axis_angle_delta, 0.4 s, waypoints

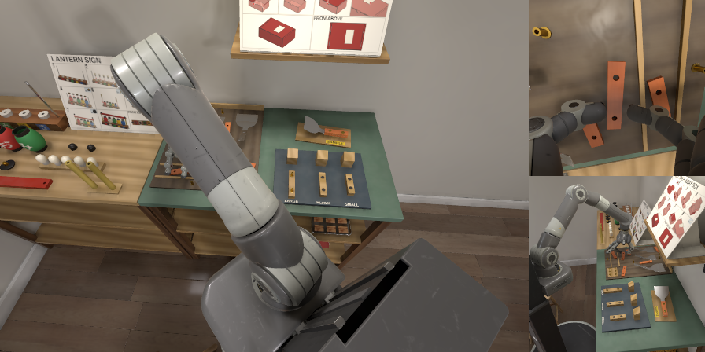R 648 -54 41, -6 7 -100, -58 81 9, 24, tips 0 -25 158, 30 122 160, 0 23 160, -30 124 157. Base. Head -40 56. Camera -5 111 771, 43 -36 -83, -64 -77 0

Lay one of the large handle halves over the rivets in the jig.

position: 0.0 0.1 -2.7; rotation: 0.53 -0.39 0.76 0.8; gripper: 2.4; thumb: 0.0 0.0 0.0; index: 0.0 0.4 -0.4; middle: 0.0 -0.1 0.0; ring: 0.0 0.0 0.0
base: 0.0 0.0 0.0
